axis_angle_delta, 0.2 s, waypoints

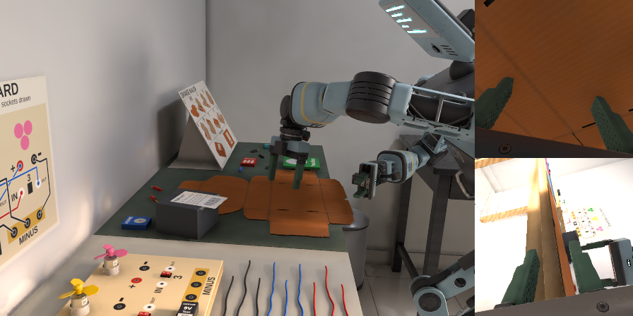R 367 -110 781, 42 91 0, 1 0 100, 35. L 594 0 829, 12 13 -98, -72 70 0, 90. Base. Camera 575 1238 1232, 12 -96 -26, -99 -13 1

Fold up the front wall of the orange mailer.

right position: 0.0 0.0 0.0; rotation: -0.04 0.95 0.30 0.1
left position: 0.0 0.0 -0.6
base: 0.0 0.0 0.0
